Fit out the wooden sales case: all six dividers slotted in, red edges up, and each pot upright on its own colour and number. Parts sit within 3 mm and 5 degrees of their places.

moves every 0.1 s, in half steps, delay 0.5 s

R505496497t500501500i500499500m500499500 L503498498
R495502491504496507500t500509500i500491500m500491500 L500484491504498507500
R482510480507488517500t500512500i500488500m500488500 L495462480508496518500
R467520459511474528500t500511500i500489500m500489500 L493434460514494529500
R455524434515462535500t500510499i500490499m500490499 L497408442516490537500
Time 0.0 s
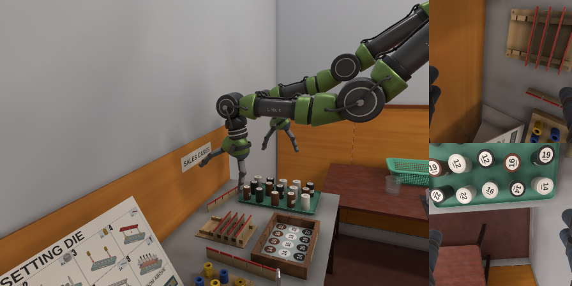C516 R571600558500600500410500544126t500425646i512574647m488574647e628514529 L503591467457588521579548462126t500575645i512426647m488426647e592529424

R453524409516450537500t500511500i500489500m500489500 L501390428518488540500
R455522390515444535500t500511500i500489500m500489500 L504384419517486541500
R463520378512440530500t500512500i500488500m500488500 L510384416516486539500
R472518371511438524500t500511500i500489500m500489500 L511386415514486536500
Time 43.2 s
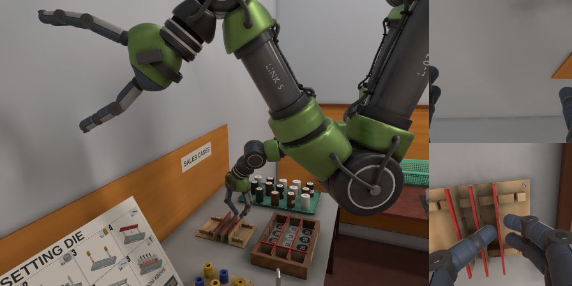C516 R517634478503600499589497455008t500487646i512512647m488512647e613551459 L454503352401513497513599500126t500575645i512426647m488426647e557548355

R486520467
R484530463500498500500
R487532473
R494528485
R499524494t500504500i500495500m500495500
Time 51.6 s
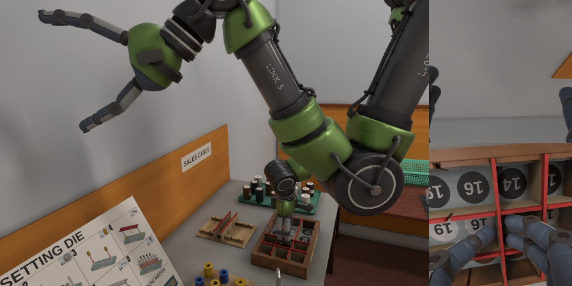C516 R552641447499599486455486412011t500485646i512513647m488513646e625553453 L454503352401513497513599500126t500575645i512426647m488426647e557548355

R435482555505428502500
R433494556506426503500
R433498556506424503500
R436498557505424504500
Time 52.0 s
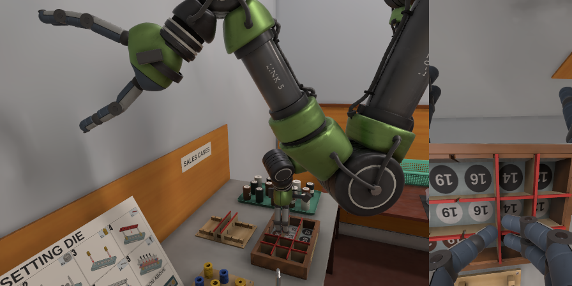C516 R549631450500599486468487406007t500487645i512511646m488511646e626553453 L454503352401513497513599500126t500575645i512426647m488426647e557548355

R436498557505424504500
R436498557506426506500
R434498558504426507500
R436500557504426507500
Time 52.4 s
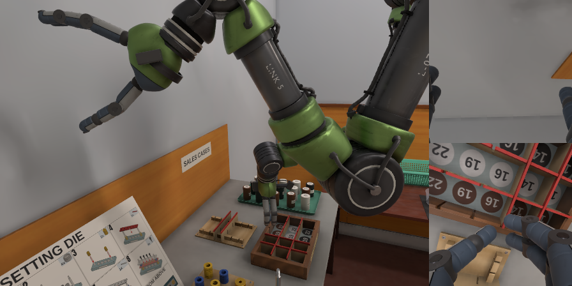C516 R538629459505599490508489401008t500487645i512512647m488512647e621552454 L454503352401513497513599500126t500575645i512426647m488426647e557548355

R434500558502426508500
R436502557501426506500
R438508553502432508500
R450522545501442506500
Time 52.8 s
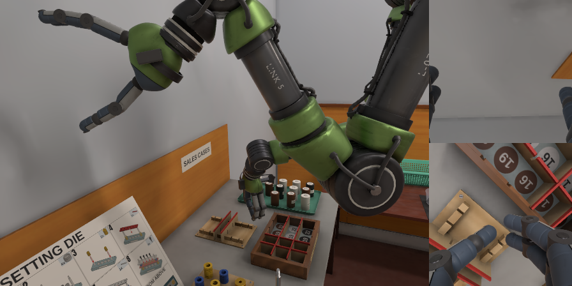C516 R527629468506600494548492413008t500487645i512512647m488512647e616551455 L454503352401513497513599500126t500575645i512426647m488426647e557548355

R464526534503458505500
R481518520502476503500
hold
hold
